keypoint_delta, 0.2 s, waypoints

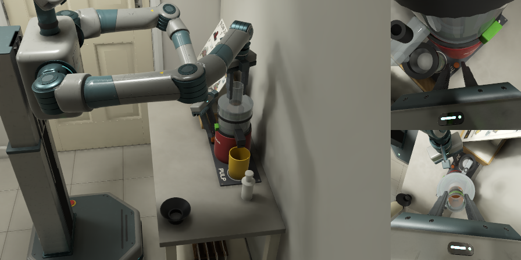R 161 922 1360, 0 100 0, 87 0 49, 51. L 79 1173 1430, 31 93 -18, -49 0 -87, 34. Base. Camera 1242, 0 63 78, 100 0 0

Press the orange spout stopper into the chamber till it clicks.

R500499500509500505491500495 L499524498501499500501500500 B500500500
